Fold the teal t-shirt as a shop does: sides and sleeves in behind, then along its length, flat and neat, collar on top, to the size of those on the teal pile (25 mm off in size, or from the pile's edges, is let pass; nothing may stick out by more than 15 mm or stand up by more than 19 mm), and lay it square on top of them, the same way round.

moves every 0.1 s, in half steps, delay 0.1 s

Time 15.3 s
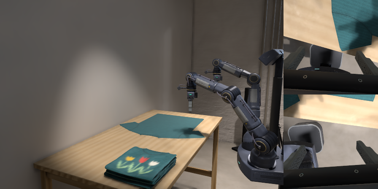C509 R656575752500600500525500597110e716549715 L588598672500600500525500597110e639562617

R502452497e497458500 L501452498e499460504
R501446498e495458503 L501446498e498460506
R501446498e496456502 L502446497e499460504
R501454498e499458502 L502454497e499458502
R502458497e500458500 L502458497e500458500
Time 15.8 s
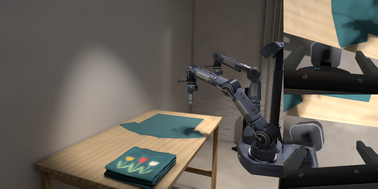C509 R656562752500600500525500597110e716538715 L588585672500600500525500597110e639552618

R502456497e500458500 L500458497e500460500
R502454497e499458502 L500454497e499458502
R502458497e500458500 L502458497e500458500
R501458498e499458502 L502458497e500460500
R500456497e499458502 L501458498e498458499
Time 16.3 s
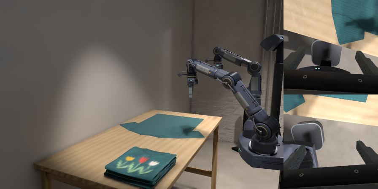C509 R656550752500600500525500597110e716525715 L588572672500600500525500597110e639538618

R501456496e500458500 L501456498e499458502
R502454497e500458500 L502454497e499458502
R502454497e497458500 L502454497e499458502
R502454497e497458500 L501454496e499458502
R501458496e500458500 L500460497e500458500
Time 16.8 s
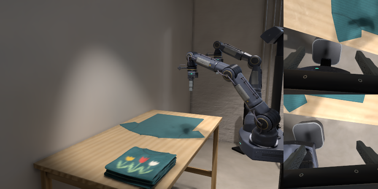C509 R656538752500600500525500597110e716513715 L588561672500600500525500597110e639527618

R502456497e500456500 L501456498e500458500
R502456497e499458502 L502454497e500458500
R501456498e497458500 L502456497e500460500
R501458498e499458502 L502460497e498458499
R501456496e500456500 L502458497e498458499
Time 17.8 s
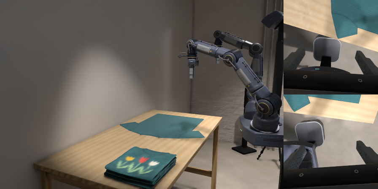C509 R656519753501600500525500597110e716493715 L588541673500600500525500597110e639506618

hold
hold
hold
hold
L498498478
R502498497 L494498457502498501500
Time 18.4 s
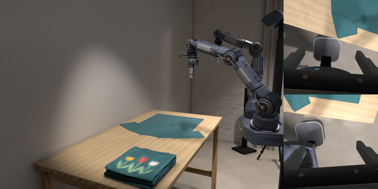C509 R656518752500600500525500597110e716492715 L588541672500600500525500597110e639504616

L489496440502496501500
L488496434502494501500
L488498429499494502500
L487498423499496502500
L485498416502496501500
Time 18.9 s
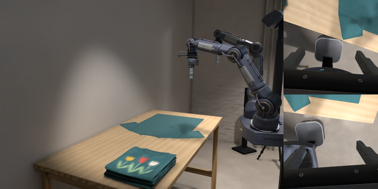C509 R656518752500600500525500597110e717492715 L584541658499600500522500598110e641500606

L483498412502494501500
L481498408499492502500
L483498407499494502500
L481498405500494503500
L481498405500494503500
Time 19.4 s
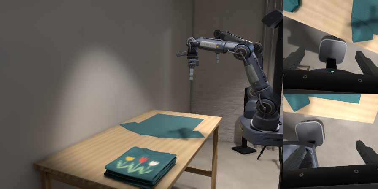C509 R656518752500600500525500597110e716492715 L579541633498600500516500599110e646495589

L481498403500494503500
L483498407500494500500
L484500411500494500500
L483500409499492502500
L485498413500494503500
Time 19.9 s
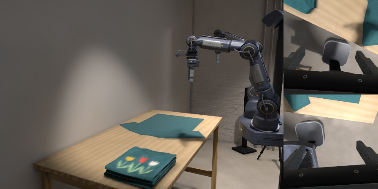C509 R656518752500600500525500597110e716492715 L574541611497600501511500599110e648495581

L485498419500494503500
L486498428
L487498433499496502500
L489498443500496500500
L493498451500496500500
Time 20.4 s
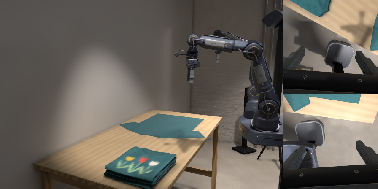C509 R656518752500600500525500597110e716492715 L569541591495600501507500600110e648495576

L497500469
hold
hold
hold
hold
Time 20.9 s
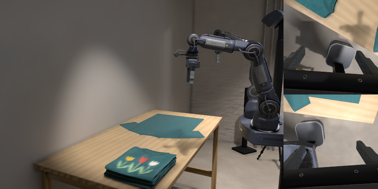C509 R656518752500600500525500597110e716492715 L568541584495600501505500600110e647496574

L503498500
hold
L506498499
hold
L503498500
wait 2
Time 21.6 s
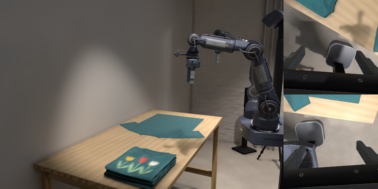C509 R656518752500600500525500597110e716492715 L568541584495600500505500600110e648496574

B499494497
B498483492
L505496504 B497470487
B495459482
B494449478
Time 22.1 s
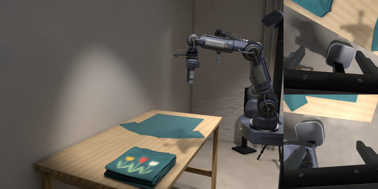C509 R660518758501600500527500596110e721492721 L569541592495600501507499600110e649496582

B493443475
B492437472
B491435471
B491435472
B491436472
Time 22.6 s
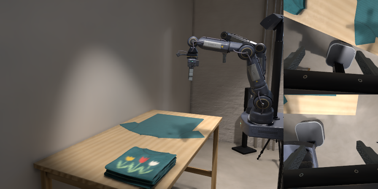C509 R688518795501600500537500593110e746492754 L580541639495600501518500598110e659496624

B492442474
B494449477
B495457481
B497470487
B498482492
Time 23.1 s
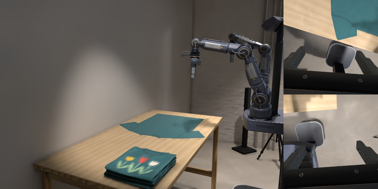C509 R713518823500600499545500589110e765492774 L592541677495600501526500597110e668496651

L499500492502498501500
hold
hold
hold
hold
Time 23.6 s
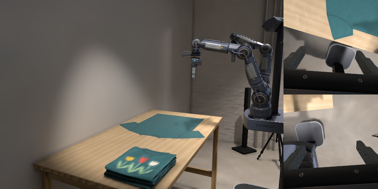C509 R715518825500600500546500589110e766492775 L593541679495600502526500597110e669496653

hold
hold
R499518489500498500500 L514514496500502500500
R498538480 L525530494500504500500
R496552473500496500500 L533538493500506500500
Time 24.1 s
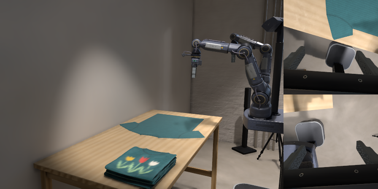C509 R714521824501600500545500589110e768491774 L594543679495600502527500596110e671495651

R494558472502494501500 L538542494500506500500
R491566470500494500500 L541550494498506499500
R492570468500496500500 L543554494498508499500
R492576465499494502500 L546558493501508498500
R490580461500494503500 L550562492501508498500
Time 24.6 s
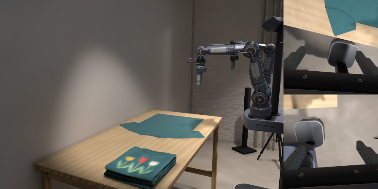C509 R712536817501600500541500591110e773491769 L603555678496600501532501595110e678493646

R491584460502494501500 L552564490498510499500
R490586458500492500500 L553566491498510499500
R490588458500492500500 L555568493500510497500
R488590457500492500500 L556568491500510497500
R490590458499494502500 L554568490500508500500
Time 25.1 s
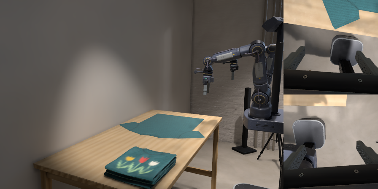C509 R709562805501600500535499594110e776492767 L618575676498600501541500591110e686492639

R488592457499494502500 L556570491500508500500
R490590458502494501500 L556568491498510499500
R490588458502492501500 L555568493500510497500
R490586461499492502500 L552564493500510497500
R490582461499494502500 L550562492500508500500
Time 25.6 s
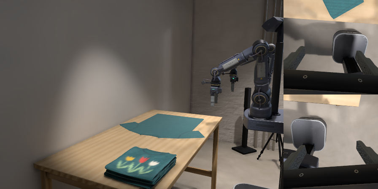C509 R706584795500600501529499596110e772491771 L631592674498600501548500588110e688492638

R490578464500494500500 L549560493500508500500
R490574464500494500500 L547558492498508499500
R491568467500494500500 L542552493498508499500
R493562471500494503500 L538546494501506498500
R496556473500496503500 L535540495501506498500
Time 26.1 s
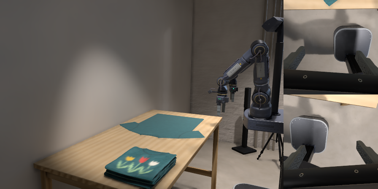C509 R703605786501600500524500597110e759493781 L643608672499600500555500584110e686492639

R498544478500496500500 L529534495
R498526486 L518520497500502500500
L507504498500502500500
hold
hold
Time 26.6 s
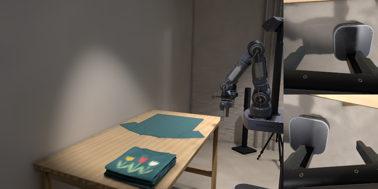C509 R702615782500600500521500598110e750495786 L649615671500600500558500582110e683492641

L500500500
hold
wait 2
R503498500
hold
hold
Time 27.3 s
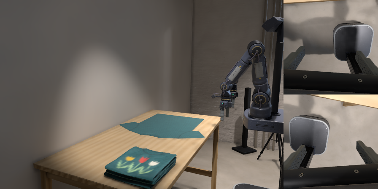C509 R702615782500600500521500598110e750495786 L649615671500600500558500582110e683492641

B501500500
B508500500
B521501500
B535502500
B547503500
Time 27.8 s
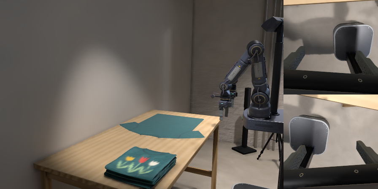C509 R699614783500600500521500598110e746495787 L646615672500600501558500582110e679492642

B555503500
B560503501
B560503501
B554503500
B547502500
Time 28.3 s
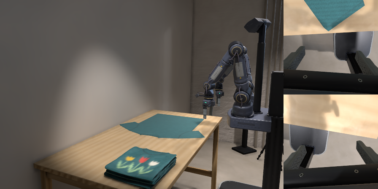C509 R672615795500600500521500598110e720495799 L619615685500600500558500582110e653492654

B534501500
B519501500
hold
hold
hold
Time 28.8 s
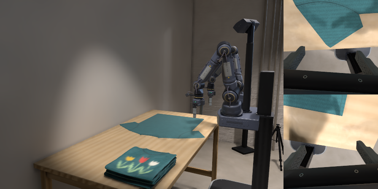C509 R658615801500600500521500598110e707494805 L605615691500600500558500582110e640492660

hold
R495506503500494500497 L500506500500506500497
R496512505500488500500 L504510498500514500493
R496516505500482500500 L505514497500520500500
R495516506500480500500 L504518498500522500488
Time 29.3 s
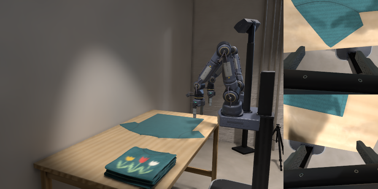C509 R657616802500600500517500599110e705495806 L606616690500600500561500579110e638492661

R492518507500480500491 L504520498500522500500
R490520510500478500485 L504520498500524500494
R490522510500474500500 L505522497500528500500
R488524508502474501494 L505522497500528500494
R488526508502474501500 L507524498500530500500
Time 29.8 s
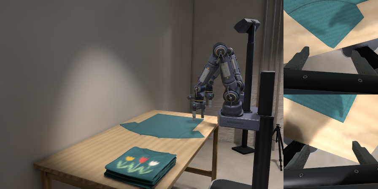C509 R655622804501600500494500600086e697499812 L607622690501600500579499561087e631494664

R490526510500472500494 L507526498502532501494
R488526511500470500500 L504526498502532501500
R487526510500470500493 L505526497499532502493
R486528512500470500500 L505528497499534502500
R486528512499468502493 L507528498500534500493
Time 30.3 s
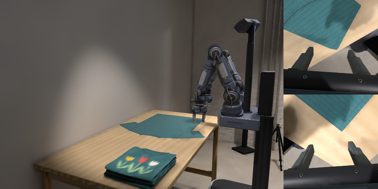C509 R651629807501600500470500595073e691503816 L608629690500600500592500539073e625497667

R486528512500468503500 L505528497500534500500
R488528511502470501494 L505528497500534500494
R488528511500470500500 L505528497500534500500
R487526510500470500494 L504526498500534500494
R487526510500470500500 L504526498499532502500
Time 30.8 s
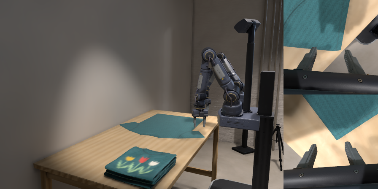C509 R647637810500600500444500583060e684510822 L609637689501600500600499508060e615501674

R488526511502470501494 L505526497500532503494
R488526511502472501500 L507526498500530500500
R490524510500474500495 L506524499500528500495
R489522507500476500500 L504524498500528500500
R490520510500476500496 L504520498500528500496
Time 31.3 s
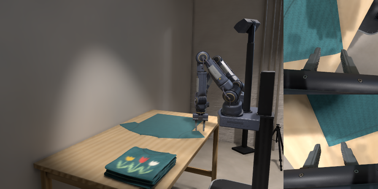C509 R643645813500600500423500564043e678518827 L610645689500600500597500476043e609509696

R491520508500478500500 L502518497500524500500
R492518507500480500497 L502518497500522503497
R493514505502482501500 L504516498500520503500
R493512505502486501500 L504514498500516500500
R496508502500492500500 L502508497
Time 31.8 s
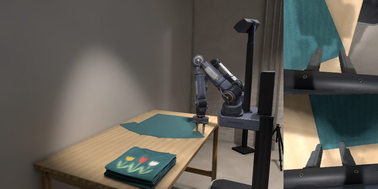C509 R641650816500600500412500548036e675522830 L610649688500600500590500456036e607516711

L502502497500502500500
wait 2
L501500498
hold
R501498498
L500500497
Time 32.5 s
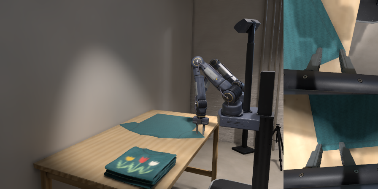C509 R640650816500600500411501546036e675523830 L610650688500600500589500454036e607517712

R502498497
L501500498
R501498498
hold
R501504498 L504504498
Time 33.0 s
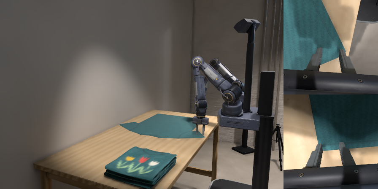C509 R641650816500600500411501546036e675523830 L610650688500600500589500454036e606517712

R505512497 L505512497
R507516495 L507518495
R505516497 L505518497
R502514497 L504516498
R501512498 L504512498
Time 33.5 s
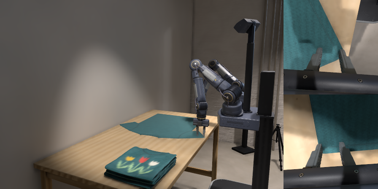C509 R641654815500600500411501546036e673525830 L611654688500600500589500454036e605523717

R501510498 L502510497
R501510498 L501512498
hold
hold
hold
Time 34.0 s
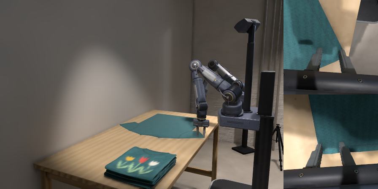C509 R641655815500600500411500546036e671525830 L611655687500600500589500454036e604524718

hold
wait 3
R500508500498500499495 L500508500500502500495
R499506502498500499490 L497506500500502500490
R497506500500500500490 L496506502500500500490
R496506502500500500490 L496506502500500500492
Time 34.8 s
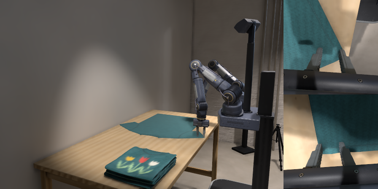C509 R641655815500600500411500546036e672526830 L611655688500600500589500454030e604524717

R496506502 L495506503
R500506500498500499491 L493506502500500503491
R497506500 L493506502
R500506500498500499497 L493506502500500500493
R499506502
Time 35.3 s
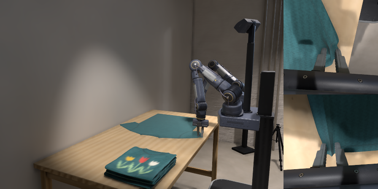C509 R640655816500600500411500546015e672526830 L610654688500600500589500454015e604523716

R499506502500500500496 L493506502500500500496
R497506500
R497506500500500500497 L495506503502500501497
L493506502e500510513
R497506500 L493506502502500501495e498510512
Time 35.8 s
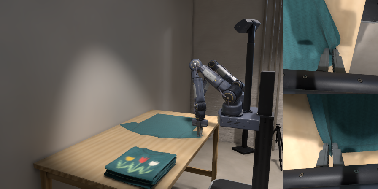C509 R639655816500600500411500546008e672526830 L609655689501600500589499454007e604522715

Le498508509
R499506502500500500495
R500506500
hold
hold
hold
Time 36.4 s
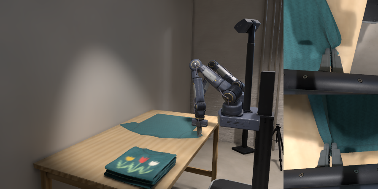C509 R638655817500600500411500546004e672526831 L609655689500600500589500454002e604523716

hold
R500500500498500499500 L496494502
R500494500497500498500 L492482504
R498490499498500496500 L493472505498498499500
R498486499498500496500 L492466504e509444418
R497486500498500496500 L486468504500500500500e519456451
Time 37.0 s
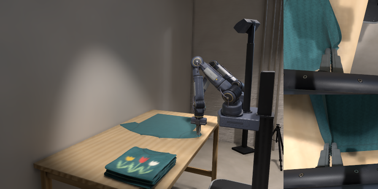C509 R638653817502600499411502546004e673527831 L607650690501600500589499454002e606517709

R498488503498500496500 L485470506e532472508
R496488505498500496500 L487468507498500499500e544482548
R495486503498500496500 L484464507
R493486502497500495500 L478460511498500499500
R493484502497500495500 L474458513
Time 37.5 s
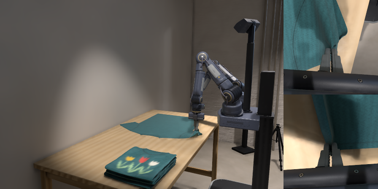C509 R636649818507600497411507545004e675526832 L602640692501600499589498454002e618508714

R492484504497500495500 L473460514500500497500
R491486505497500495500 L470464515
R491488505498500493500 L468466515498500499500
R489486504499500494500 L463464517498500499500
R488486503498500496500 L463468517
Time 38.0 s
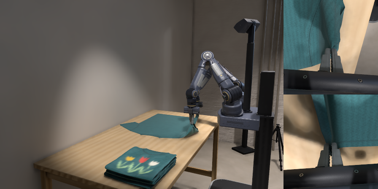C509 R634646819511599494412513545004e675527833 L594631696503600498589497454002e627507723

R489488504497500495500 L462470518
R488490506497500495500 L458472520500500497500
R486490504497500495500 L457474522
R486490504498500493500 L457478522
R488490506498500493500 L457480522500500500500
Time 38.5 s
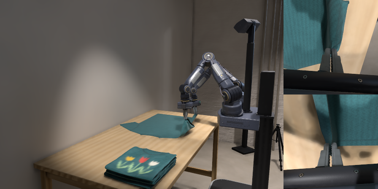C509 R630643821517598491413519545004e674529834 L582623703505600498589495454002e631510729

R487492507497500495500 L455484521498500499500
R487494507497500495500 L454486522
R487496507497500495500 L453490524
R485496506498500496500 L451492522501500498500
R486496504498500496500 L455494521
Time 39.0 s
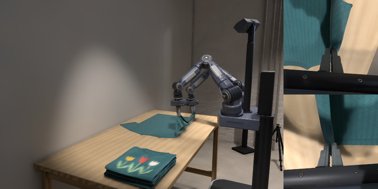C509 R626642823521597488414524544004e672531834 L571620709506600497589493454002e628514731

L476496511
R500498500500500497500 L493498505500500500500
hold
hold
hold
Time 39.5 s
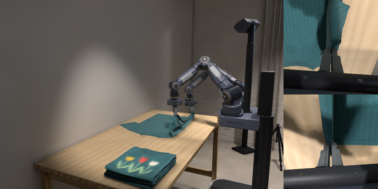C509 R625641824523596488414526544004e670533834 L566619711506600497589493454002e625517732

hold
hold
hold
hold
hold
